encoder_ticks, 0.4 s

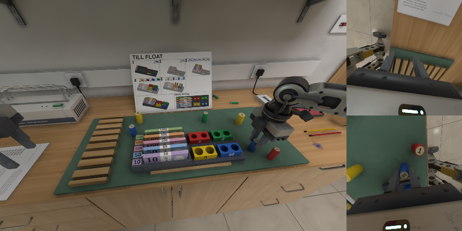R joints 98 78 -105 116 -92 83 -51, 367 -349 65, 0 0 -100, -100 1 0, 24. L joints 128 79 -122 117 99 -92 -55, 358 360 146, 0 0 -100, 100 -1 0, 48. Torso joints 430. Base. Camera 124 -11 433, 76 -10 -65, -13 -99 0
3160,2936,857,3373,1004,2994,1469,24,3509,2951,660,3377,3169,1000,1424,48,430,0,0,2048

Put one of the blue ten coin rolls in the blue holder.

3208,2898,903,3412,1059,3066,1542,0,3503,2953,656,3378,3164,1007,1424,48,435,0,0,2048
